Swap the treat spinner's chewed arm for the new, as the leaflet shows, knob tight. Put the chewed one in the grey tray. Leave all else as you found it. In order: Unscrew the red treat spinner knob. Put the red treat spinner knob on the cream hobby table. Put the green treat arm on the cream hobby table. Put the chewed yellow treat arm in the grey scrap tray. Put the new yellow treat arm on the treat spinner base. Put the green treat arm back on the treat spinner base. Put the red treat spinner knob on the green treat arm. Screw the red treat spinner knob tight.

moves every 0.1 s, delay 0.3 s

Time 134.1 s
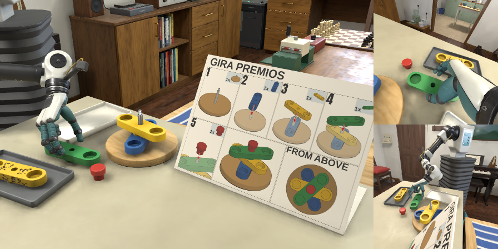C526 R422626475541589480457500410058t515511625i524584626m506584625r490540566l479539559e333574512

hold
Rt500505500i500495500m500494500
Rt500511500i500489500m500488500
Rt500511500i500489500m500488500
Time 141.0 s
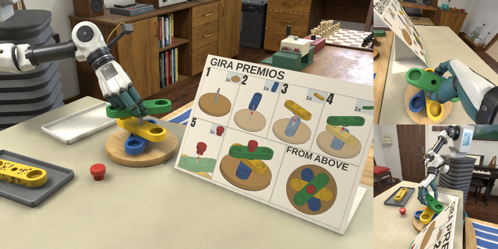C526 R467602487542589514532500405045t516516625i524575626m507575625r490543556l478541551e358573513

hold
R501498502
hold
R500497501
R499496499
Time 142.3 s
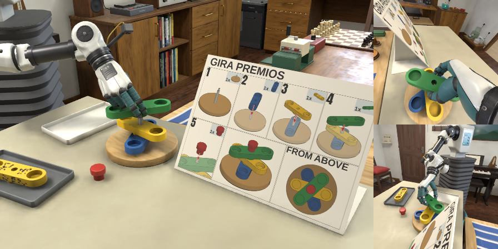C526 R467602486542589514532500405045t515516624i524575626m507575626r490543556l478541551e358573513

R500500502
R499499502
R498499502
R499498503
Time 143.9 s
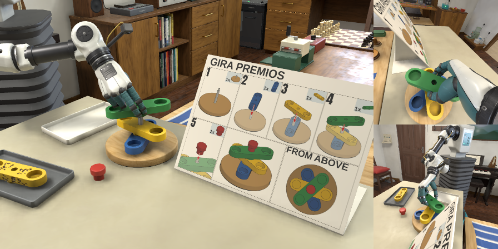C526 R467602487542589514532500405045t515516624i524575626m507575626r490543556l478541551e358573513

hold
R500496501
hold
R499497501
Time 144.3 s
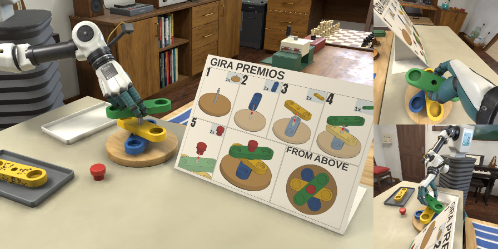C526 R467602486542590514532500405045t515516624i524575626m507575626r490543556l478541551e359573513

R499500501
hold
R499500501
R499500501
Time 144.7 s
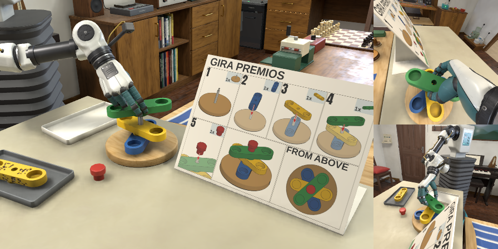C526 R467602486542589514532500405045t515516624i524575626m507575626r490543556l478541551e359573513

R499501501
hold
R500500501
R500500501t503524495m499487496
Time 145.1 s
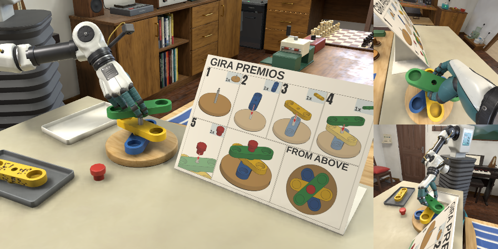C526 R467603486542589514532500405045t515516624i524575626m507575626r490543556l478541551e359573513

R500500501
R499500501
R499500501
R499500501
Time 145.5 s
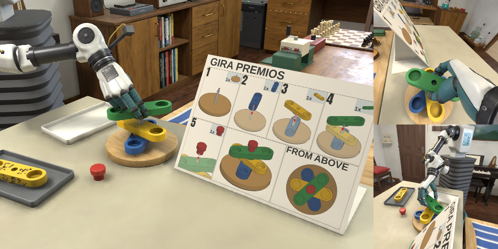C526 R467604486542589514532500405045t515516624i524575626m506575625r490543556l478541551e359573514

R499500501
R500500501
R500500501
R500500500
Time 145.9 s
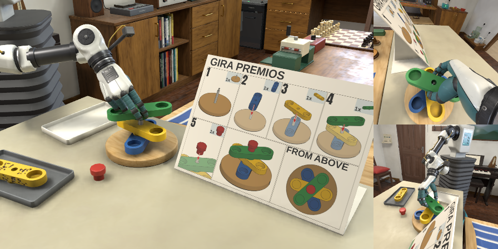C526 R467605487542589514532500405045t516516624i524575626m506575625r490543556l478541551e359574514

R499500501
R499500501501500500500t501524495m500488496
R499500501
hold
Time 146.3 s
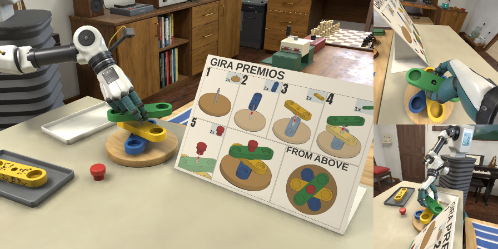C526 R467605486542589514532500405045t516516624i524575626m506575625r490543556l478541551e359574514

R499500501
R500500501
R500500501500500501500
R500500501
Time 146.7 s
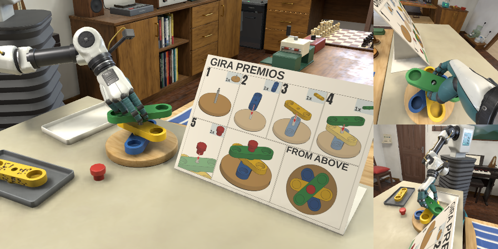C526 R467606486542589515532501405045t516516624i524575626m506575625r490543556l478541551e359574514

R499500501
R499501501
hold
R499500501
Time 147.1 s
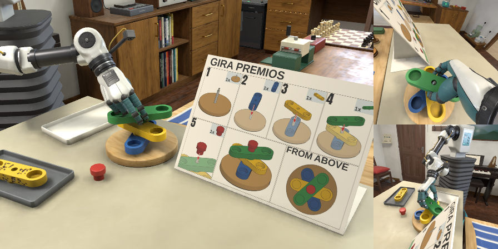C526 R467607486541590515532502405045t515516624i524575626m506575625r490543556l478541551e359574515

R499500501
R499501501
hold
R500500501t500524495
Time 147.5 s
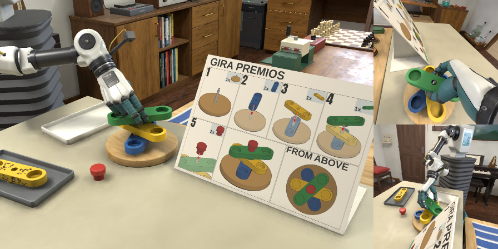C526 R467608486541590515532502405045t515516624i524575626m506575625r490543556l478541551e359575515

R500500501
R499500501
R499499501501499500500
R499500501
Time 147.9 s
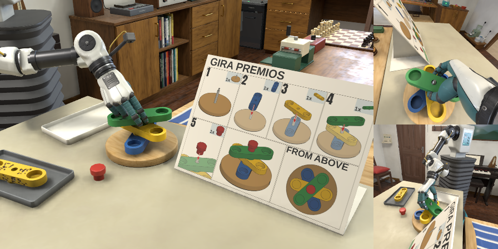C526 R467609486541590515532502405045t514516624i524575626m506575625r490543556l478541551e359575516

hold
R499500501
R499501501
hold
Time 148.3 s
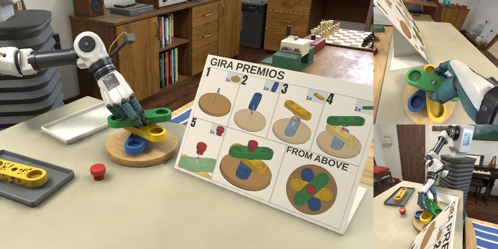C526 R467609486541590516532502405045t514516624i524575626m506575625r490543556l478541551e359575515

R500502501
hold
R499501501500500500500
hold
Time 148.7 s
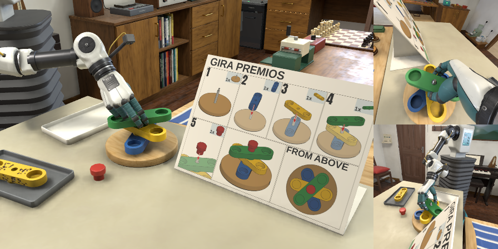C526 R467609486542589516532502405045t514516624i524575626m507575625r490543556l478541551e359575516

R499501501499500500500
hold
R500498501500500500500t503524495
hold
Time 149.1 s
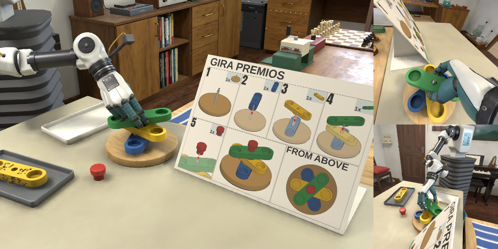C526 R467609486542589516533502405045t514515624i524575625m507575625r490543556l478541551e359575516

hold
hold
hold
Rt501516498i499492499m500492498
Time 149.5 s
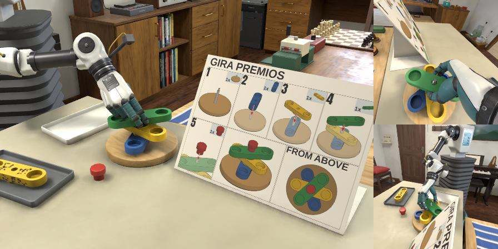C526 R467609486542589516533501405045t515515624i524575625m506575625r490543556l478541551e359575515

Rt500504500i500498500m500498500
Rt500498500i500501500m500501500
Rt500497500i500504500m500504500
Rt500495500i500508500m500507500r500500501l500500501
Rt500493500i500509500m500509500r500499504l500499503
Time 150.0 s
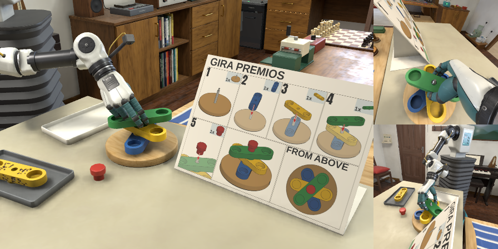C526 R467609486542589516533501405048t515513625i524576626m507576625r490543556l478541551e359575516

Rt500496500l501497504
Rt500499500i500502500r500498506l501498505
R499494501t500505500i500496500m500496500r500498507l501499506
R499482501
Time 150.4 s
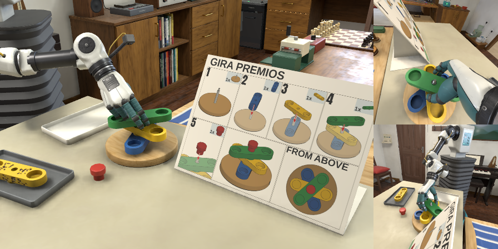C526 R468610486542589516533501405063t515507625i524585626m507585625r490542560l478539554e359575516

R499471499499498501500t500504500i500496500r500500503
R497468495497492502500t500503500m500498500
R494473491495487504500t500500499
R490483486495484505500t500504500i500497500m500497500
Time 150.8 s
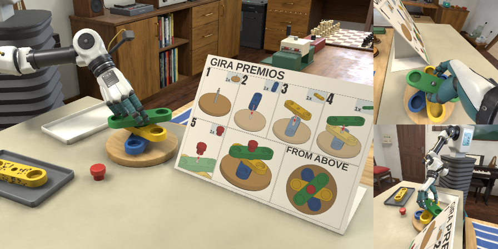C526 R467604486542590516533501406055t515512625i524581626m507581625r490540566l479539559e359573513

R488491482494482505500t500501500i500500499m499500500
R486497479494482505500i500501500m500501500
R486499478494483505500t500499500
R485502477494483505500
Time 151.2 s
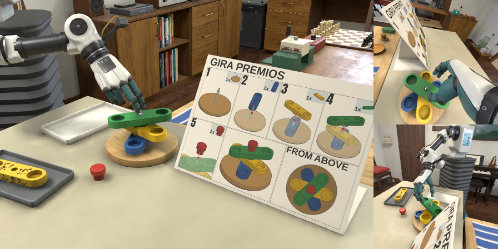C526 R464597481533593517552497415050t515515624i524579625m506579625r490540566l479539560e354561501

R485505476493483505500
R484507476493483505500
R484508476494483505500
R484510476494483505500
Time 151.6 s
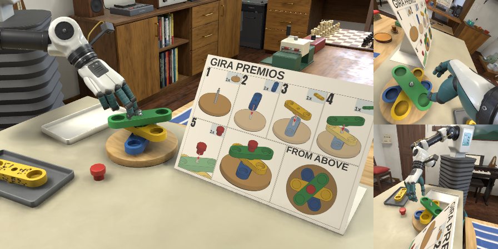C526 R458599471522596515572495431052t515514624i524581626m507580625r490540566l479539560e348545490

R484512477494483505500
R484514478494483505500
R485516479493483506500
R487519483493483505500
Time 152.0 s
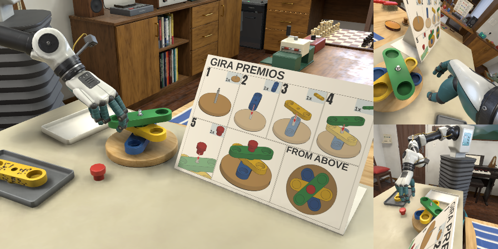C526 R450604459510599510588496453052t515514624i524581626m507580625r490540566l479539560e347536487

R489521487494484505500
R492520492495486504500
R496516497496490503500
R498508500497495502500
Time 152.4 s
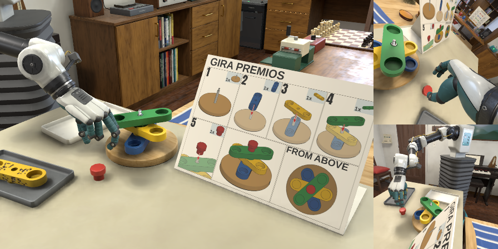C526 R445613452502600503597499474052t515514624i524581626m507580625r490540566l479539560e350543490

hold
hold
hold
hold
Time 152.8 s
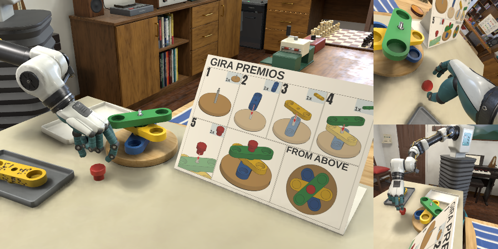C526 R445617451500600500598500480052t515514624i524581626m507580625r490540566l479539560e352548492

hold
R499506502t500501500i500498500m500499500
R499513502i500499500
R500517502t500507499i500497499m500497499r500500499l500500499
R500515501499499499500t500501500i500499500m500499500r500501500l500501500
R500513501m500499500r500500501
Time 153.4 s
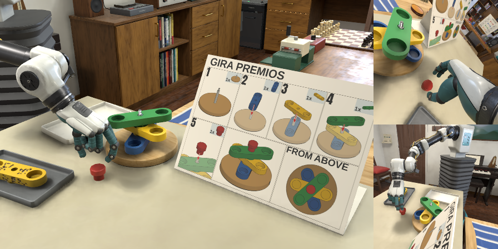C526 R444619451500600500598500480051t515514624i524580626m507580625r490540566l479539560e353550494

R499510501r500500501l500500501
R499506502
hold
hold
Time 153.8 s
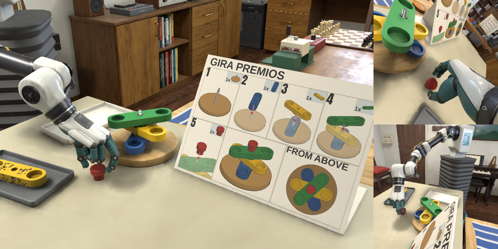C526 R445625451500600500598500481048t515516624i524579626m507578625r490540566l479540559e356555497

Rt500506500i500493500m500494500
Rt500512500i500487500m500488500
Rt500512500m500489500
Rt500505499i499497499m500498499r500500499l501500499
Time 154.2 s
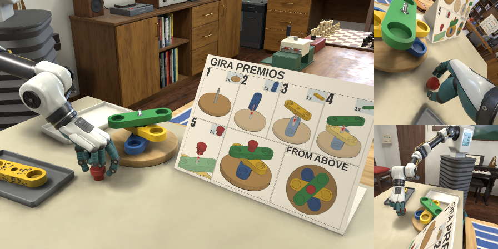C526 R445627451501600500598499481045t515517624i524577626m507577625r490540567l478539560e356556498

Rt501512497i499496498m500497498r500500497l501500497
Rt502519494i499492497m499493497
R499496501t502519495i499490498r500500497l501500497
R499487501i499489497m499490497r500500497l501500497
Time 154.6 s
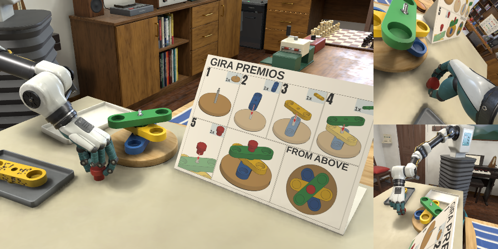C526 R445627451500600500598499481032t515524624i524570625m507570625r490540565l479539559e356556497

R499477501m500490497r500500497
R499473501r500500497l500500498
R499476502i498490498r500500497l500500498
R499484502
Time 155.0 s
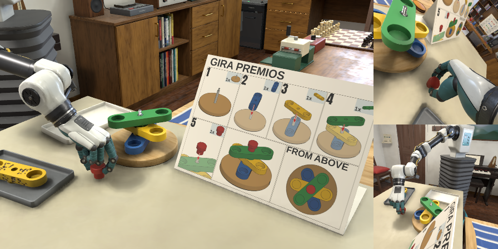C526 R445623451501600500598499481030t515525624i524569625m506569625r490540561l479539555e354553495

Rt501519495r500501497l500501498
hold
hold
R501488505500496500500m500491497r499501499l500501499
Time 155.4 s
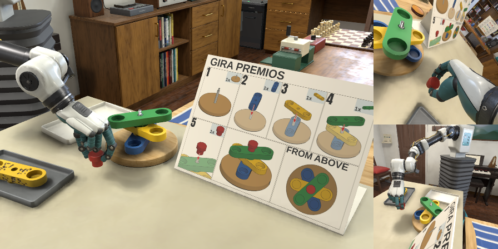C526 R445616451501600500598499481030t515525624i524570625m506569625r491540558l479540553e352548492

R503476509500490500500
R508468515500485500500
R512467522500483501500r500502499l500501500
R516468527500481500500
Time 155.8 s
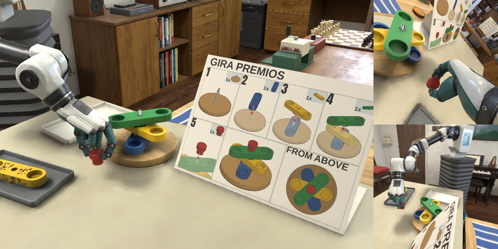C526 R446613452501600500599499487030t515525624i523570625m506569625r490541557l478541551e352544491

R517471529500481500500
R518474531501481500500
R518476532501481500500
R518478532500481500500
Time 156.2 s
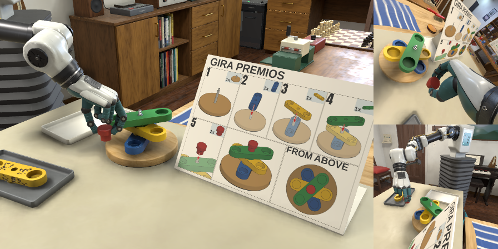C526 R452601462500600499599500513030t515525624i523569625m506569625r490543556l478542551e355540490

R518481532500481500500
R518484531500481501500
R517488529500481501500
R516494527500482500500
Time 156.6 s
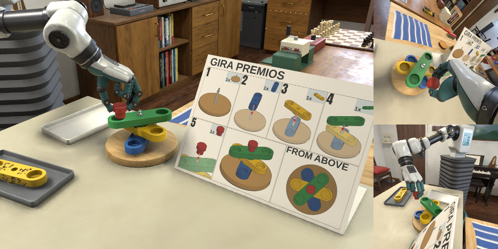C526 R460592475500600500591500542030t515525624i523569625m506569625r490543556l478542551e364546494

R513500523500483500500
R509506517500485500500
R504510511500488500500
R500507505
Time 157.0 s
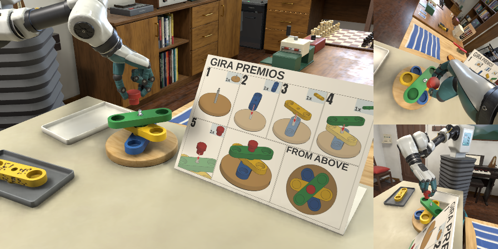C526 R466591484500600500579500561030t515525624i523569625m506569625r490543556l478542551e378550503

R499501502500498500500
hold
hold
hold
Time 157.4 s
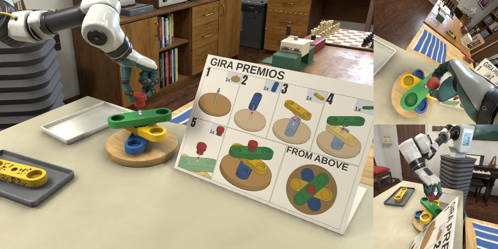C526 R468594487500600500572500569030t515525624i523569625m506569625r490543556l478542551e383551507

hold
R498498501
hold
R497497501
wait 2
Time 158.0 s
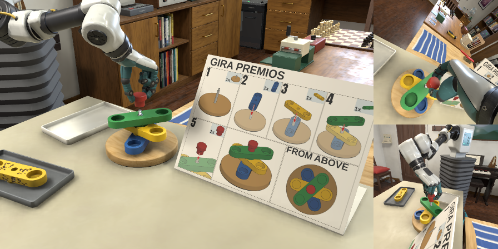C526 R468594487500600500572500569030t515525624i523569625m506569625r490543556l478542551e383551507

hold
R499499501
R499501501
R499502502
R498503502500499499500
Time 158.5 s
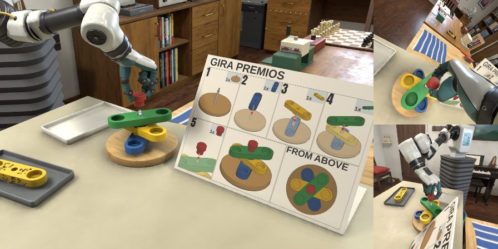C526 R468594487500600500572500569030t515525624i523569625m506569625r490543556l478542551e383551507

R498504501
R498504501
R499504501
R499504501
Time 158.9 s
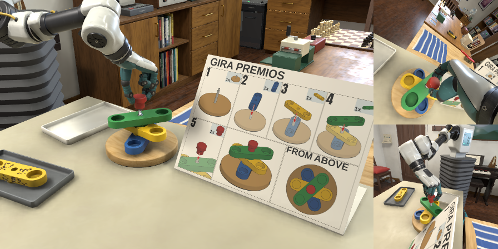C526 R468596487500600500572500570030t515525624i523569625m506569625r490543556l478542551e383551507

R499504501
R498503502
R498501502
hold
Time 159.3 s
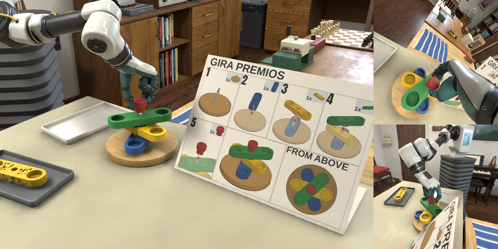C526 R468598487500600500572500570030t515525624i523569625m506569625r490543556l478542551e383552508

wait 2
R499499501500503500500
R499499500499517500500
R498499500499532500500
R498499501500540500500
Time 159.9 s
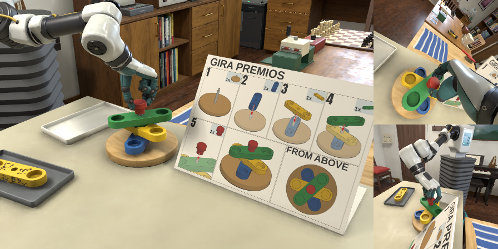C526 R468599487500600500572500570030t515525624i523569625m506569625r490543556l478542551e383552508

R499499501501543500500
R499499501500543499500
R499499501499544499500
R499499501500546500500
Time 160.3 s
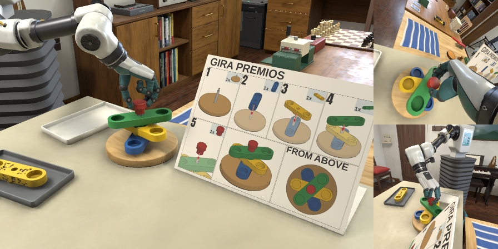C526 R468599487500600500594500533030t514525624i524569625m507570625r490543556l478542551e369557503

R499499501500548500500
R499499501499552500500
R499499501499556500500
R499499500500560500500
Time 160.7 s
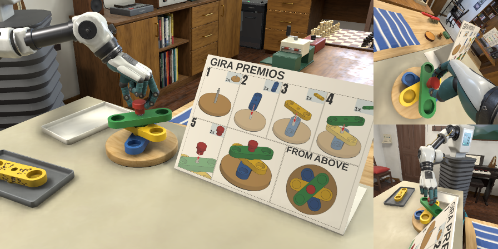C526 R468599487500600501596500472030t514525624i524569625m507570625r490543556l478542551e366566508

R499499500500561500500
R499499500499560501500
R499499501499558501500
R498499501499542501500
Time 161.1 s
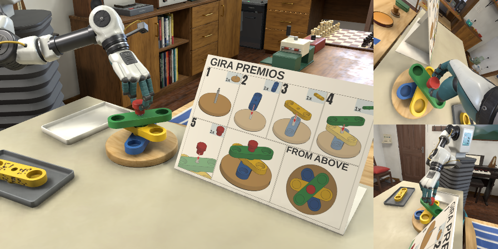C526 R468599487501600501548500412030t514525624i524569625m507569625r490543556l478542551e381573527

R498499501499520501500t502516496i499493498m499493498
R498499501500488501500t501506499i500497499m500497499
R498499500500462500500t500499500i500501500m500501500
R498499500500446500500t500497500i500503500m501503500
